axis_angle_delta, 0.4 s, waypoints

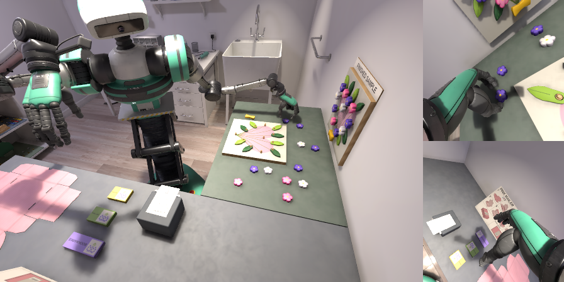R 487 -96 390, 0 0 -100, 100 0 0, 96, tips 15 -12 123, 21 106 124, 4 106 125, -13 107 122, -28 104 102. L 134 743 37, 1 -2 -100, -43 -90 1, 41, tips 15 -19 125, 23 -75 126, 6 -75 125, -10 -40 66, -21 -39 59. Base. Camera 961 198 667, -75 10 -65, 19 98 -7

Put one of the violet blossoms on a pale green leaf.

right position: 0.0 0.0 0.0
left position: 0.1 -0.1 -0.5; rotation: -0.47 -0.67 -0.57 0.3; gripper: 4.2; thumb: 0.0 0.1 0.0; index: 0.0 0.1 0.0; middle: 0.0 -0.1 0.0; ring: 0.0 0.0 0.0; little: 0.0 0.0 0.0
base: 0.0 0.0 0.0
